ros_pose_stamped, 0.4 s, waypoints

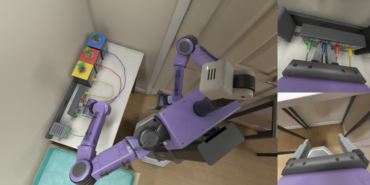R 263 27 818, 47 48 -74, 72 -70 0, 94. L 434 448 908, 55 48 -68, 66 -75 0, 17. Base. Camera 70 362 1967, 24 -24 -94, -52 -85 8
right_pose: {position: {x: 0.2634, y: 0.0270, z: 0.8184}, orientation: {x: -0.859, y: -0.364, z: -0.331, w: 0.142}}
right_gripper: {position: 0.0940}
left_pose: {position: {x: 0.4345, y: 0.4480, z: 0.9080}, orientation: {x: -0.858, y: -0.324, z: -0.373, w: 0.140}}
left_gripper: {position: 0.0166}
base: {forward: 0.0000, left: 0.0000, turn_left: 0.000}

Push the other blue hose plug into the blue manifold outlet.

right_pose: {position: {x: 0.2640, y: 0.0271, z: 0.8189}, orientation: {x: -0.858, y: -0.367, z: -0.330, w: 0.145}}
left_pose: {position: {x: 0.4331, y: 0.4465, z: 0.9100}, orientation: {x: -0.858, y: -0.321, z: -0.376, w: 0.140}}
left_gripper: {position: 0.0245}
base: {forward: 0.0002, left: 0.0000, turn_left: 0.001}
